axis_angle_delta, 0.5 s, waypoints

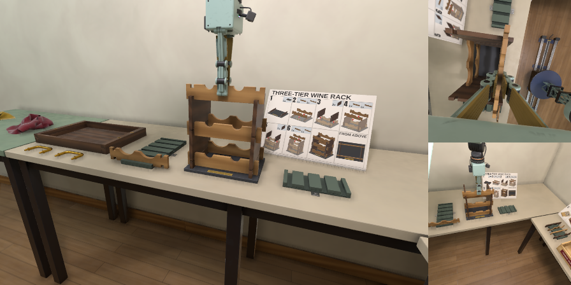R 783 -308 302, 0 0 -100, -100 -1 0, 11. Base. Camera 80 -531 377, 89 32 -33, 34 -94 1

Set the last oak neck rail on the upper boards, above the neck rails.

position: 0.0 0.0 -1.2; rotation: -0.27 -0.96 0.02 0.2; gripper: 0.0
base: 0.0 0.1 0.0
